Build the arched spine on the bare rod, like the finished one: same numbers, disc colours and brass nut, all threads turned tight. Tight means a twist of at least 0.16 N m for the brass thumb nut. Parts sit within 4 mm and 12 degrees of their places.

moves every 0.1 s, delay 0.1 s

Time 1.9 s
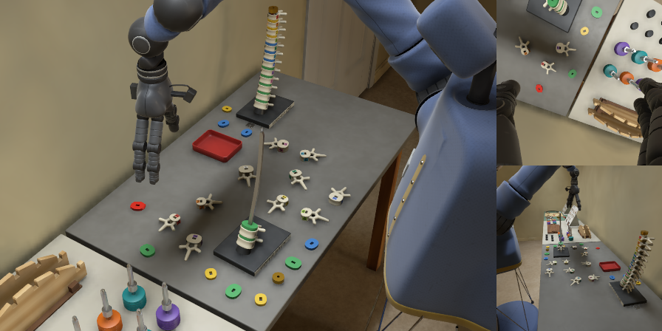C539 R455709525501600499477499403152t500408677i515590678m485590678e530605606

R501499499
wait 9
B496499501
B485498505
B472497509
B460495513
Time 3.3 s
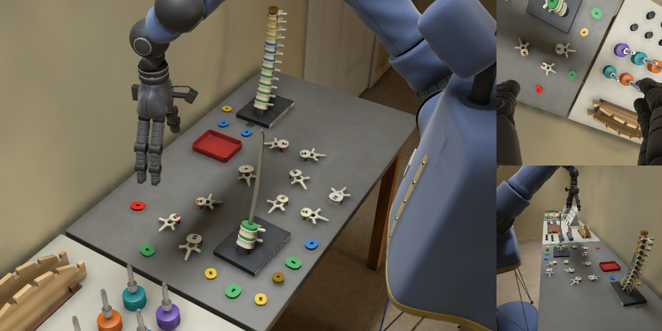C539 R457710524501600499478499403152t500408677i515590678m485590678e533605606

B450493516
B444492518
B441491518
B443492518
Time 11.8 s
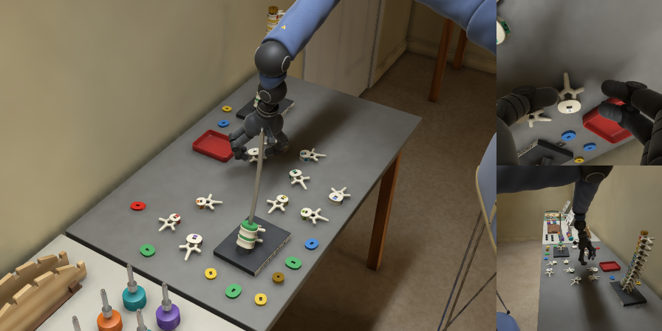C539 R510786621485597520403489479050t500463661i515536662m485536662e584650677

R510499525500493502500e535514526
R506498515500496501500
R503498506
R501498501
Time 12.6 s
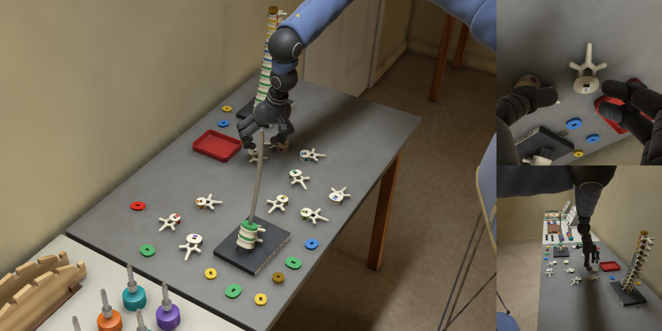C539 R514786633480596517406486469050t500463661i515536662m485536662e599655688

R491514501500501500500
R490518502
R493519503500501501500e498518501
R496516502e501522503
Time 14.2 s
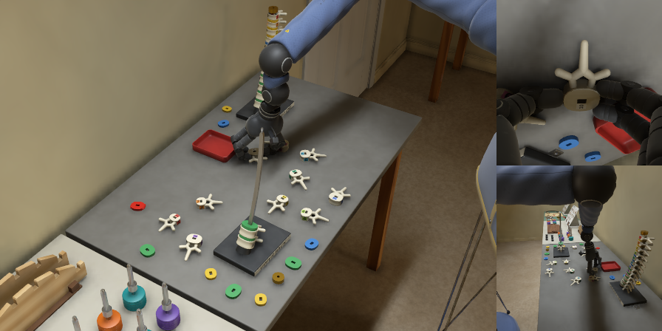C539 R509799636480596517405486471035t500471658i515529660m485528660e596665687

R500490499
R501480498500499500500
R501465493500496500500t500505498i500495499m500496499
R502454487500491500500t500504498i500496499m500497499e507480502
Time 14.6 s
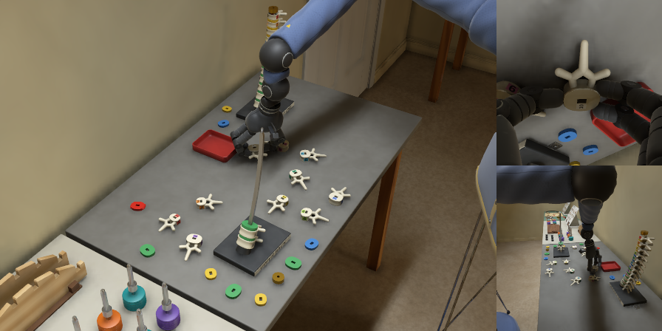C539 R509794635480596517406486469035t500471658i515529660m485528660e597664688

R502448476500483500500t500505498e507476501
R503448467501477499500t500506498m500496499e505478500
R502449463501473499500t500506497i500495498e503479498
R502450461501472499500t500507497i500494498m500495499e502478497
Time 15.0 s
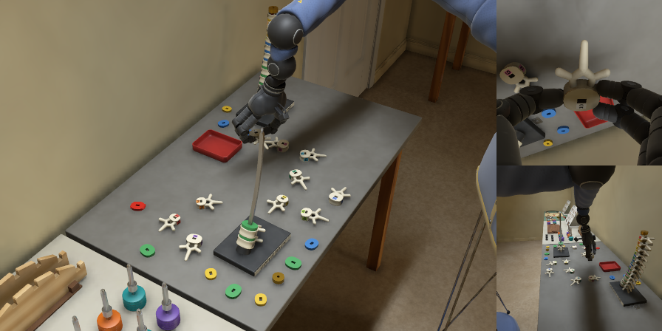C539 R510772624476596511418486444035t500471658i515529660m485528660e600654688

R503450460500472499500e501479496
R503449460500471499500e500480495
R502449460500471499500e498477492
R502450460501472499500
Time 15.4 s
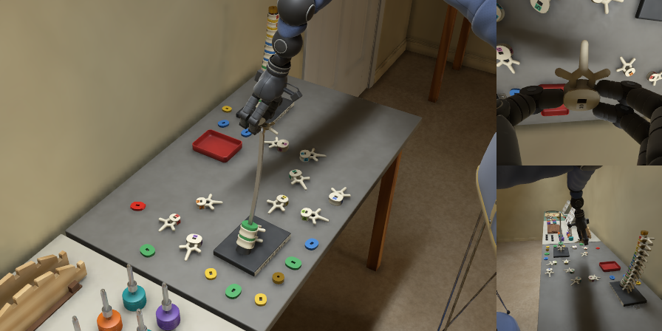C539 R510750607474596501450487415035t500471658i515529660m485528660e600643686

R502449460501471499500
R502449460500471499500
R501449460500471499500e494475487
R501450460500472499500e492473484
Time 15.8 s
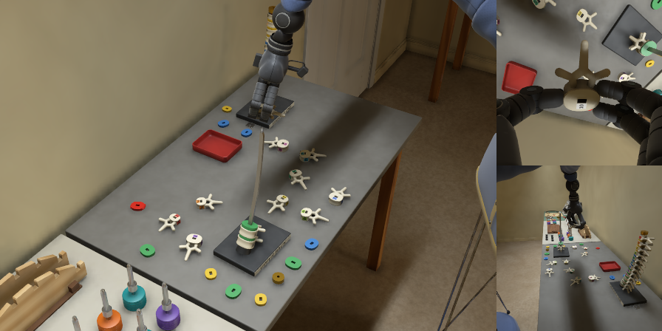C539 R510728589476597490491488401035t500471658i515529660m485528660e598633682

R502452459500472499500e491475483
R502455459500472499500e489477481
R501459459501472500500e487478479
R502465458501473500500e485479477
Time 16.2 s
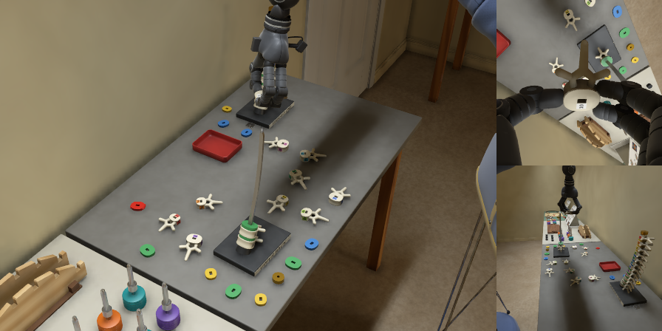C539 R510708572483597482533489406035t500471658i515529660m485528660e593620673

R502473456500474500500e482482475
R502482454500475499500e480486474
R502493454500477500500e477492473
R502501457500480500500e477497475
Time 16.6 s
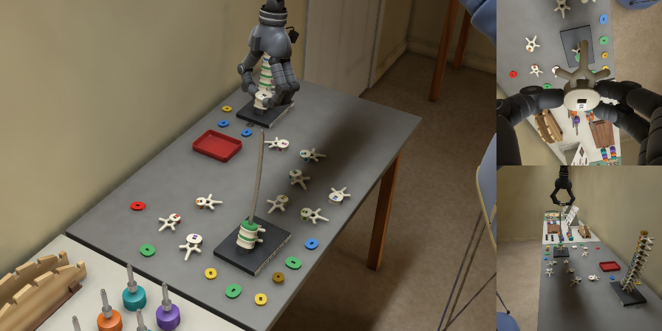C539 R511698552491597478567489426035t500471658i515529660m485528660e585610661

R501504468500485500500i500495499m500496499e482499481
R501503480500491500500t500506497
R502501489499495500500i500496499m500497499
R502500494
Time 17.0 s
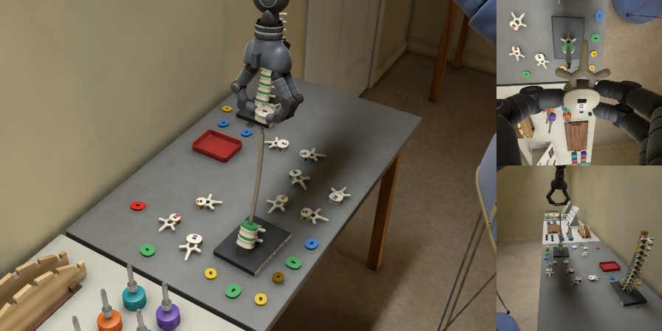C539 R511700540496597477580489441035t500471658i515529660m485528660e577608651

hold
hold
hold
hold
R500508503
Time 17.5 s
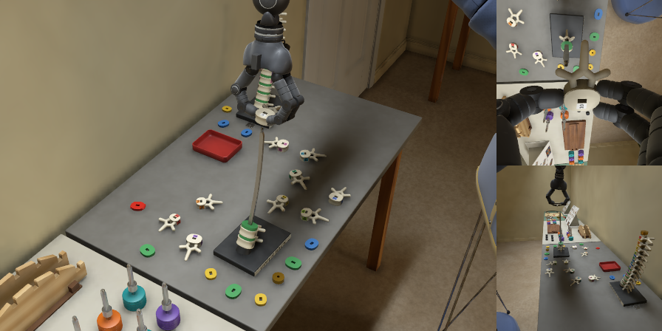C539 R511700539496597476581489442035t500471658i515529660m485528660e576609651

R499517508500500499500
R498515511500500498500
R498508512500500498500
R500504508
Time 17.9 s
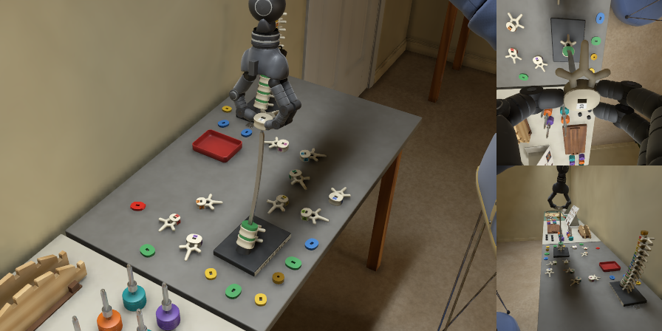C539 R510706543498597476580487442035t500471658i515529660m485528660e575612653

R501504503
R501504500500500500500
R500504499
R500504499
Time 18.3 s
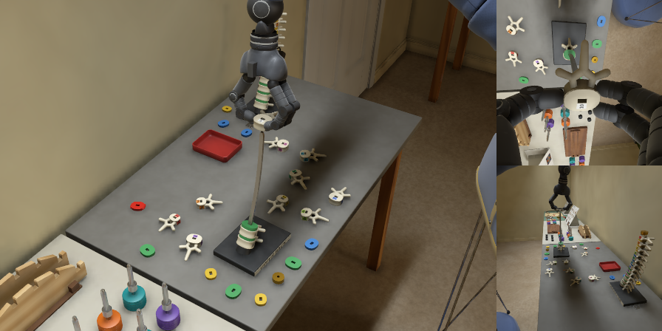C539 R510708545499597475580486442035t500471658i515529660m485528660e576614655

R501504499e500502501
R502503499
R502502499
hold
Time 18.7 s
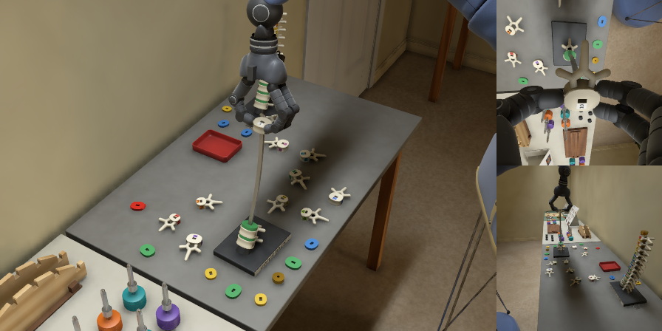C539 R510711545499597475580486442035t500471658i515529660m485529660e576615655

hold
hold
R501502499
R501507499
R501511499499500501500
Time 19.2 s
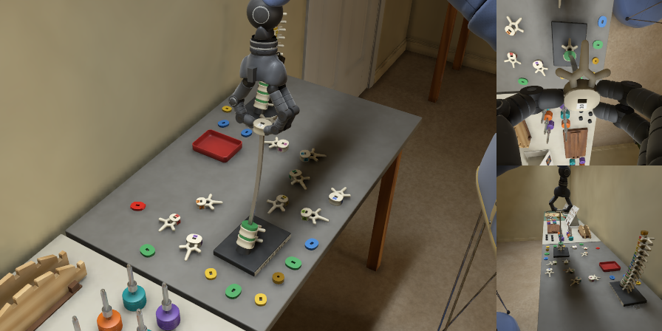C539 R510712545499597475580486442035t500471658i515529660m485529660e575615655

R501513499498500501500
R501518499497500502500
R501524497496500503500e500521512
R500529497496500503500i500495499m500496499e501523515
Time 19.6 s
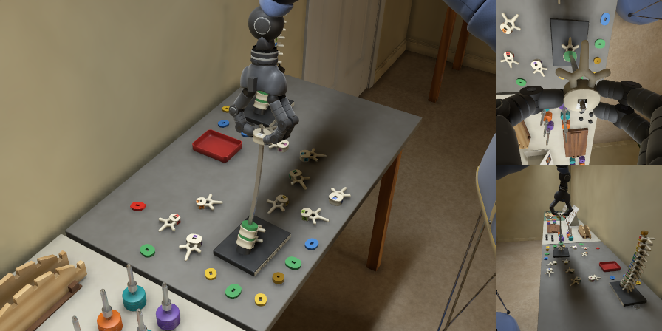C539 R510720545497596472581486443035t500471658i515529660m485528660e575621658

R500532497495500504500t500507497e501527515
R499534496495500504500t500508496i500494498m500495498e501530516
R499535496495501504500m500495499e500531513
R498535495495501504500t500507497e500531512
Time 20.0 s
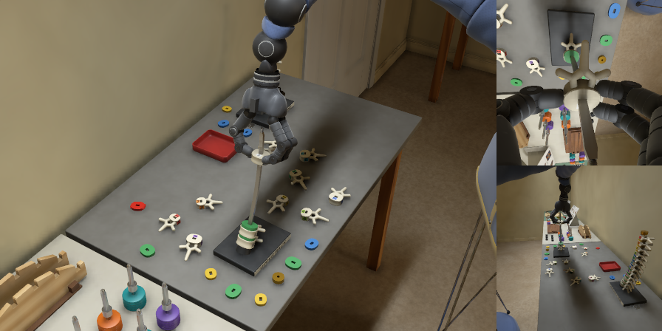C539 R509734544492594466581487443035t500471658i515529660m485528660e575631663

R498534494495500503500i500495499m500496499e499530510
R498534494495500503500t500506497i500496499m500497499e499530509
R497534493495500504500i500495499m500496499e499529507
R497534493496500504500t500507497e499530507
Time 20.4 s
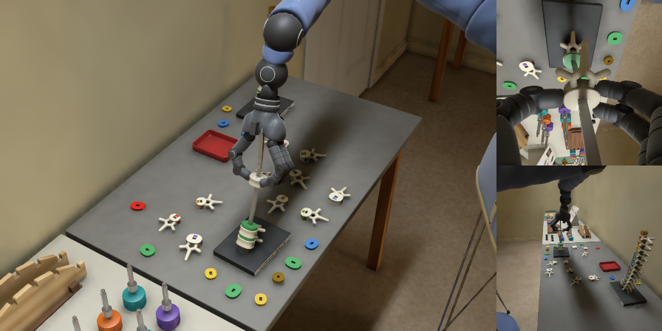C539 R508750542487590459582486444035t500471658i515529660m485528660e574643667

R496534492496500504500t500508497i500494499m500495499e498533506
R495534491495500503500t500507497m500496499e498532505
R495534491495500503500t500508496i500494498m500495498e498530503
R496530491496500503500t500507497i500495499m500496499e499527503
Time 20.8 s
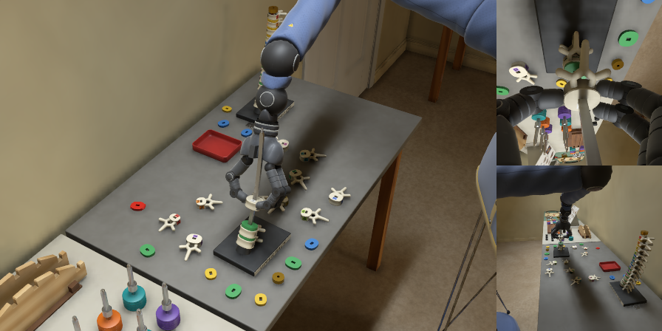C539 R505766539483587454582487445035t500471658i515529661m485528661e572656668

R496524492497501503500t500506498i500496499m500497499e499523502
R498515495498501502500t500506497
R499507497t500505498
R500502498t500502500i500498500m500499500
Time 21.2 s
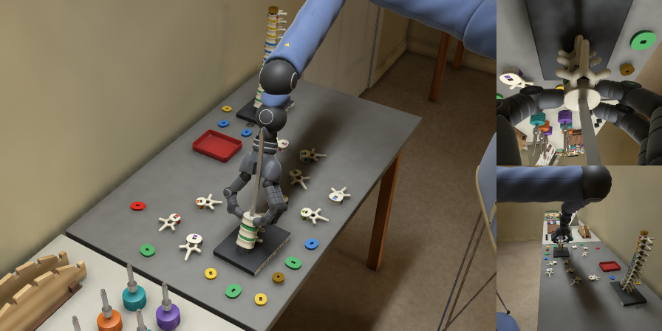C539 R504776537480584450582487445035t500471658i515529661m485528660e571665668

Rt500499500i500501500m500501500
Rt500498500i500502500m500502500
Rt500496500i500504500m500504500
Rt500496500
Ri500503500
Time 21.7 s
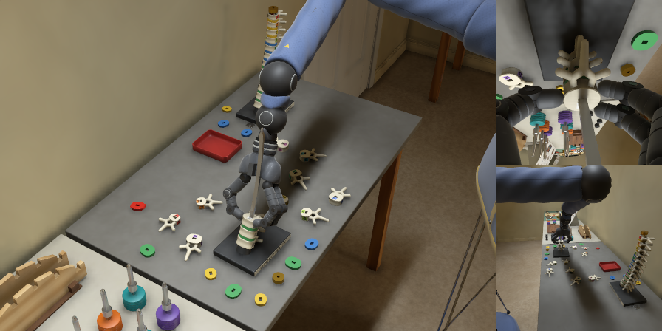C539 R503776537480584450582487445039t500469658i515531661m485530661e571665668

R501499499i500501499
Rm500501499
Ri500499499
Rt500499501
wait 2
R502493502
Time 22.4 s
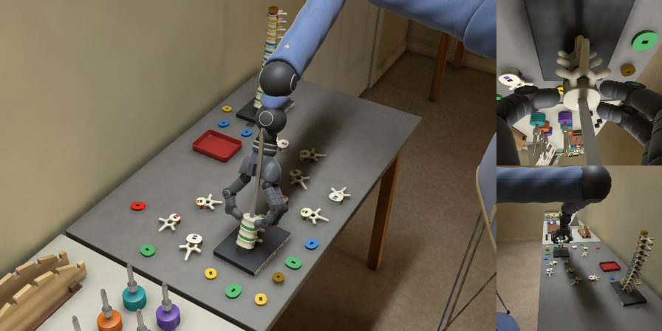C539 R503776537480584450582487445045t500465659i515533660m485533660e571665668

R505487507
R514483513502505500500
R524484517504512498500t500501500i500499500m500498500
R535498513507520496500e504488502
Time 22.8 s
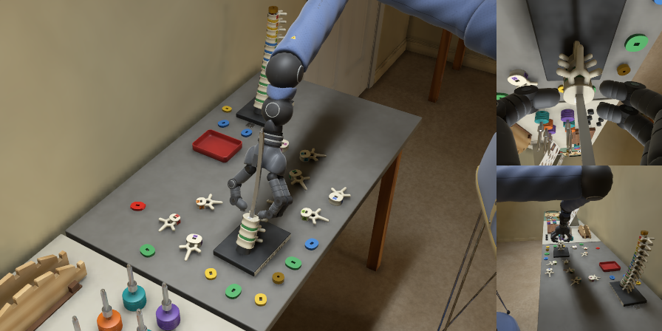C539 R508771541477585453579488440045t500465659i515533660m485533660e575663672

R542513508510527494500e489492489
R540519499510530492500t500501500i500499500e475502477
R533518492509529491500e464502464
R525516483508527491500e456508452
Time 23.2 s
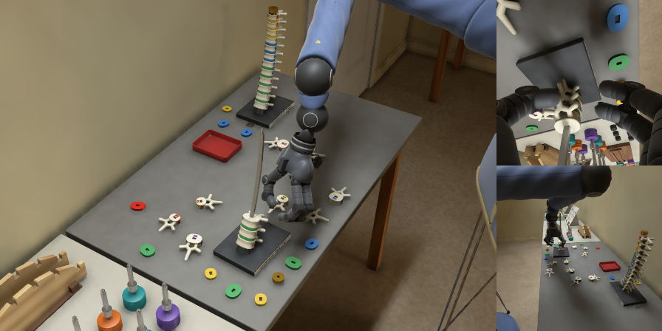C539 R524776544472592474548490413043t500466659i515532660m485531660e571660668

R518515474507525491500e454513445
R514514467506524491500
R510514463505524491500
R507511465503521492500e468500442
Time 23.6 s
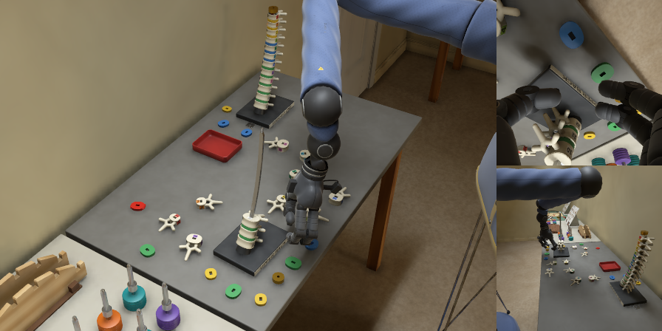C539 R531783533479597492511494401042t500467659i515532660m485531660e552663645

R505508474502515494500e479489456
R504504485501509496500e489485473
R502500493500504498500
hold
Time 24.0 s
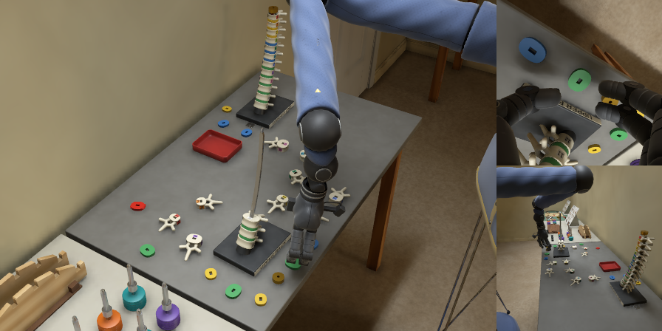C539 R533787524486599498490496401042t500467659i515532660m485531660e541660625

hold
hold
R500504499
R500510500
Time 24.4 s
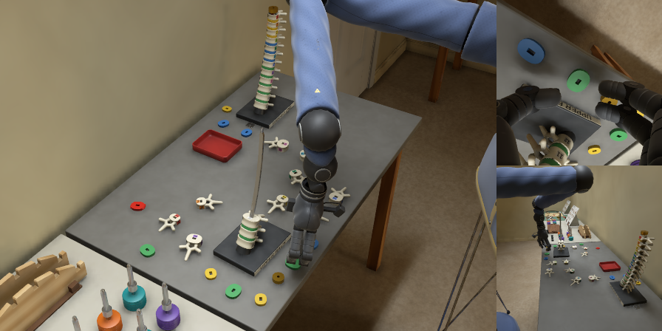C539 R533787523486599498490496401042t500467659i515532660m485531660e541659624

R499516500500501500500
R498520500
R498519500
R499516499e499511499
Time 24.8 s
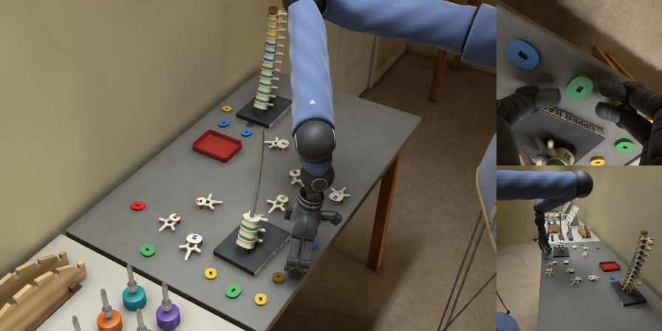C539 R532795524486599498489496401042t500467659i515532660m485531660e540665624

R499510499e499506498
R500506499e500507501
hold
hold
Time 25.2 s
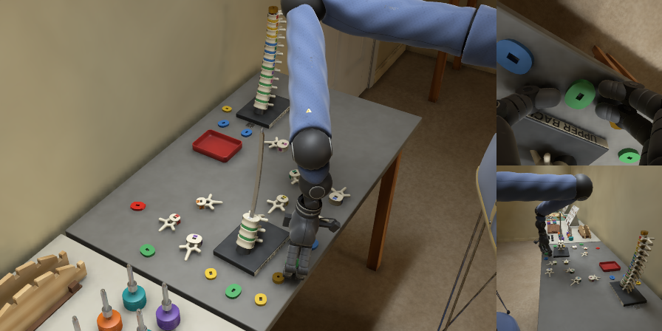C539 R531799524486599498489496401042t500467659i515531659m485531660e540668623

hold
Rt500505500i500497501m500496500
Rt500513500i500489501m500488500
Rt500512500
Rt500499499i500500501m500500499
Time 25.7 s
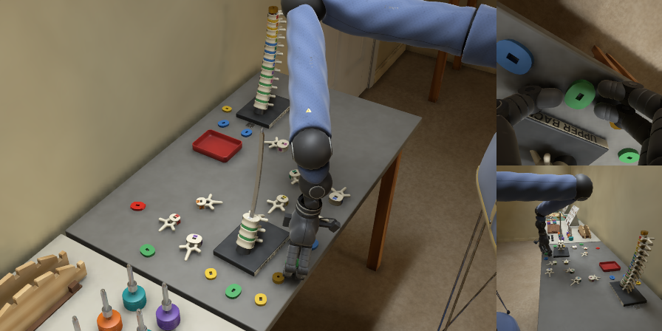C539 R531799524486599498489496401035t500471659i515529660m485528660e540668623

Rt500499498i500500499m500500499
Rt500500497m500500498
Rt500503499i500498499m500497499
Rt500503499i500497499
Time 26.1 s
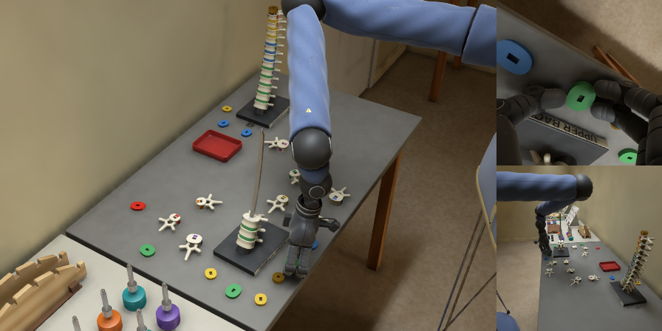C539 R531799524486599498489496401029t500474657i515526659m485525659e540669623

Rt500503500i500497500m500497500
hold
hold
R501492499t500504498i500497499m500496498
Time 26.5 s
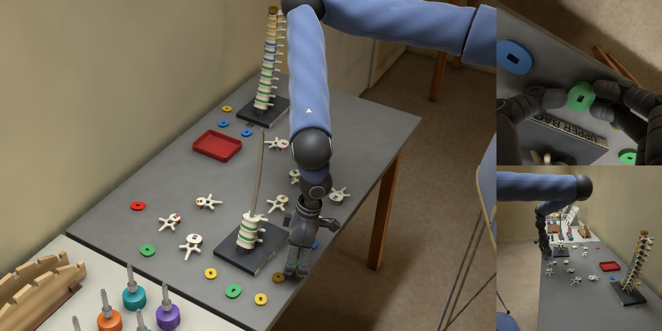C539 R532799524486599498489496401027t500475658i515525659m485524660e540669623

R501483499t500505498i500496499
R500469500
R499457502501500500500t500506498m500495498e505469504
R496448503i500495499e508462507
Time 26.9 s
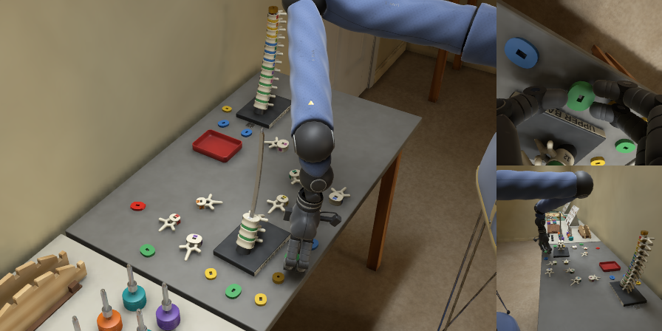C539 R531792524486599498489496401027t500475658i515525660m485524660e540664625

R495445504501501500500e510462510
R494443505e513461514
R493442506e515462514
R492441506e516464514
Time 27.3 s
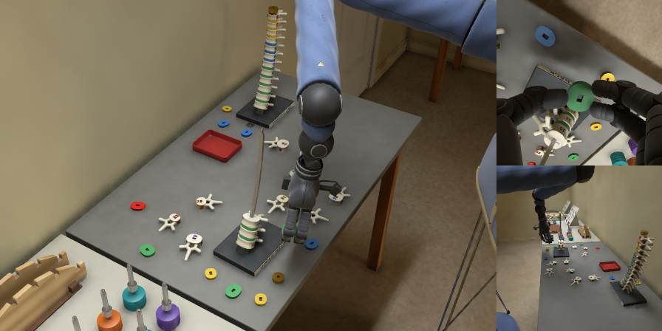C539 R529769526485599498488496401026t500475658i515523660m485524660e545646628

R492441506e517464513
R493442506500501499500t500506497m500493498e518466511
R493442506e519467511
R493442506e519469510
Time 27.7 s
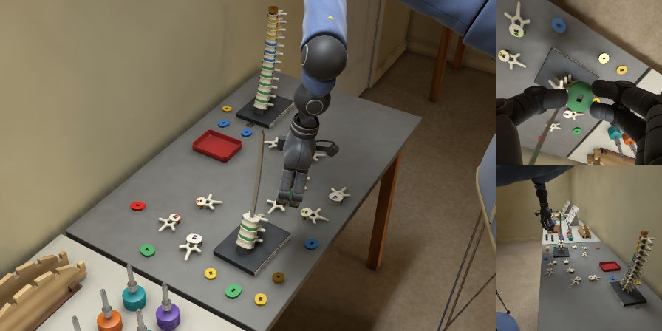C539 R525743530486599498488496401026t500475658i515523660m485524660e553629633

R492443506501501500500e519469508
R491446507e518472506
R490449508501501500500e517476507
R488455511500503500500e520472505
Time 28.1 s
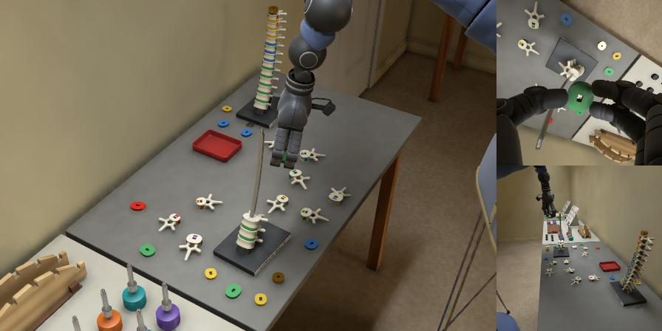C539 R521718533486599498487496401025t500475658i515523660m485524660e561615637

R485462513500504500500e527460501
R480478517501505500500e526461497
R475495520501507500500e519471496
R478505518500506500500e513480496
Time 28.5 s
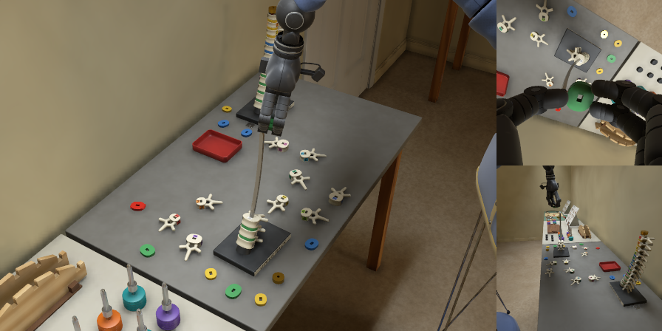C539 R514703540486599499481497402025t500475658i515523660m485524660e572599637

R486506512500504500500e509485496
R494503506e505492497
R497500502500501501500
R500499500500501501500
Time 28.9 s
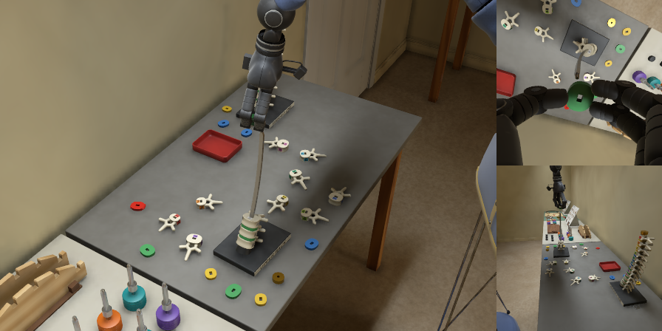C539 R507705546487599500475497403025t500475658i515523660m485524660e576591634

hold
R501499499
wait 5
R501499498
hold
hold
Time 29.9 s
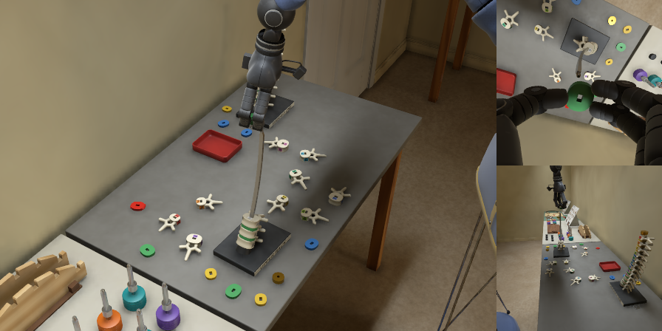C539 R507705547486599500474497403025t500475658i515523660m485524660e577592635

R505498498500504498500
R508498498500508496500
R510501497501509495500
R510504497500508495500
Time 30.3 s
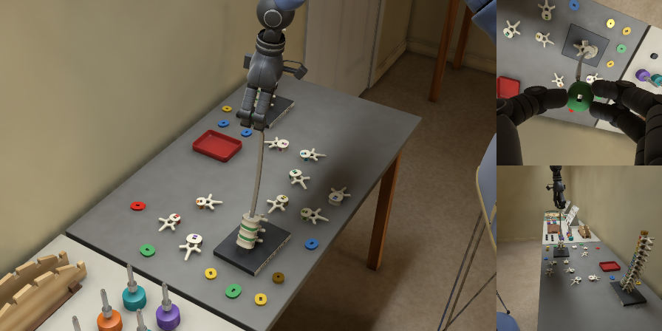C539 R509705546490599501467498406025t500475658i515523660m485524660e576592634

R508505497500505497500
R505504499500502498500
R503504499500501499500
R501505499
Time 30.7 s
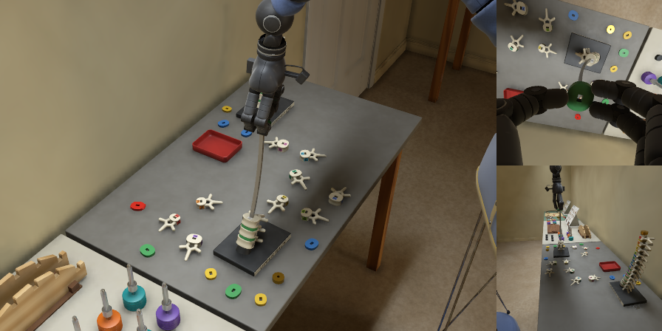C539 R511708546495600502460499408025t500475658i515523660m485524660e574593633

R501504498
R501503498
R501503499
R501502499
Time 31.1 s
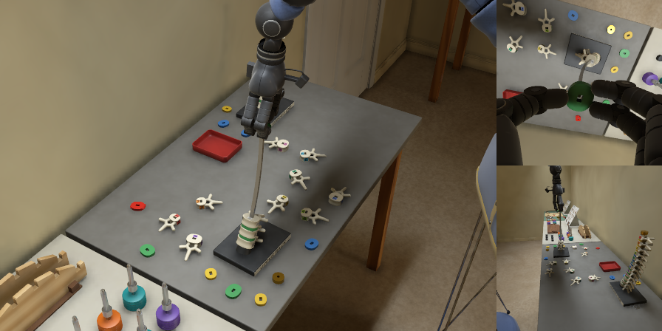C539 R512710546495600502460500408025t500475658i515523660m485524660e573594633

R501501499e500500500
hold
hold
hold
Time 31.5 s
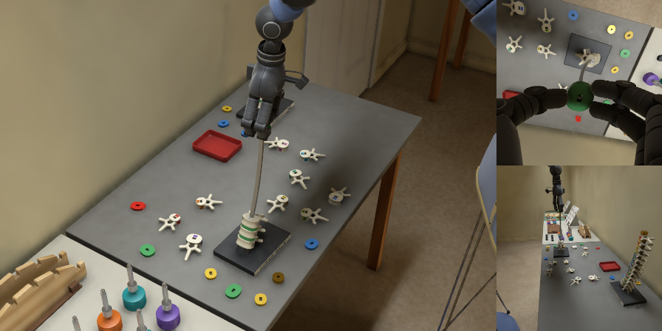C539 R512711546495600502460500408025t500475658i515523660m485524660e573594633

R501503499500500501500
R501507499499500501500
R501510499498500501500
R501513499498500502500
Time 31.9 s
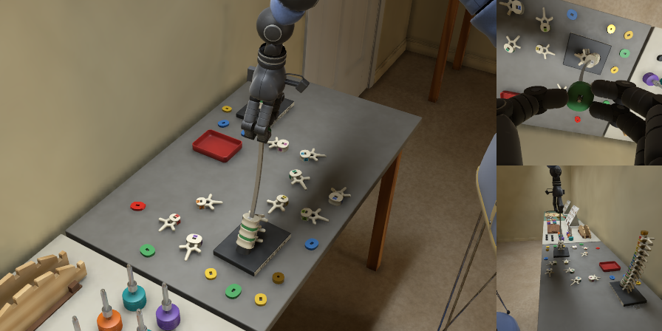C539 R512713546494600501460498408025t500475658i515523660m485524660e573596634

R501519498499500504500
R501525497499500507500e494515508
R501531497499500510500e494517510
R501535496498501512500e492521510
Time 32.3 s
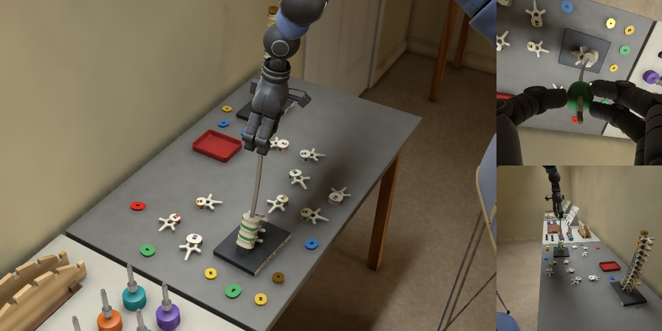C539 R511723545486599499460494408025t500475658i515523660m485523660e571601637

R500538496497501511500e490526509
R499537495496500508500e490528510
R498537494496500506500e489530510
R498536494496500505500e489531511
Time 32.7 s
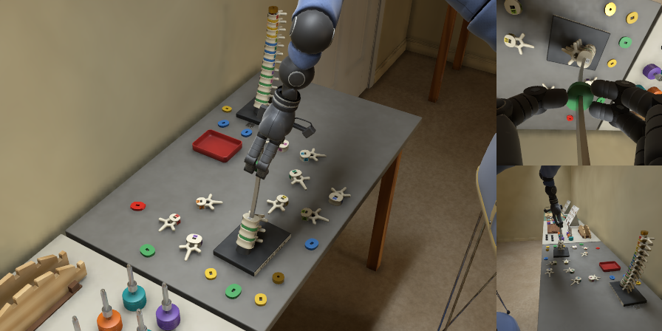C539 R510740544472596495461484409025t500475658i515523660m485523661e567610640

R497537493495500504500e489533510
R496537493495500503500
R496536492495500503500
R495536492495500503500t500507497i500498500m500494497e491535508
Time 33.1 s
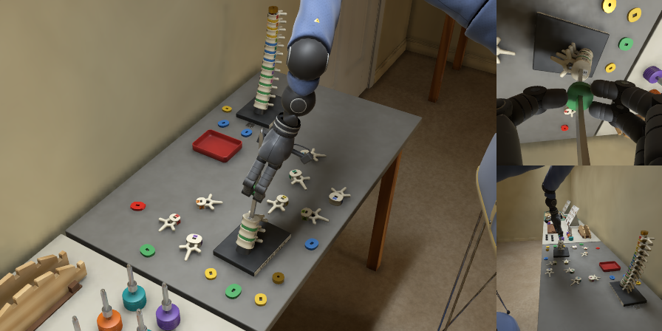C539 R508757541467594489461476411025t500475658i515522660m485523661e561623643

R496532492496499503500
R497526493497500503500
R498516495498500501500
R499507497499500500500t500505497i500498499m500495497
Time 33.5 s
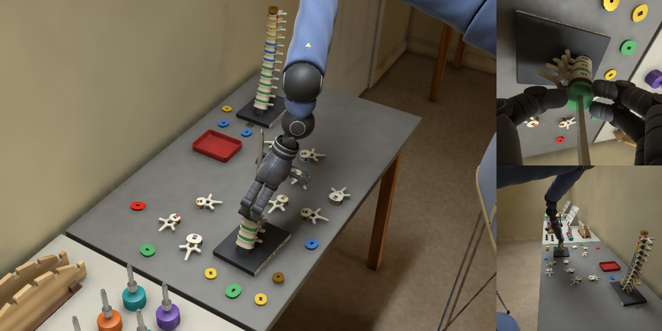C539 R506771539463591484462469412025t500475658i515523660m485524661e557637645

R500501498t500502499i500499499m500498499
Rt500499500i500501500m500501500
Rt500497500i500502500m500502500
Rt500496500i500504500m500504500
